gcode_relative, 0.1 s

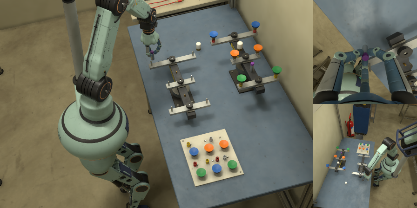R 283 307 130, 0 1 -100, 47 -88 -1, 11, tips 0 -12 145, 12 7 146, -12 7 145. Base. Camera 95 -1209 1597, 7 62 -78, 97 -23 -9

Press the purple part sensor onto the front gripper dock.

G91 G1 X6.8 Y-22.0 Z15.3 A-0.1 B-0.1 C3.3 S15.4
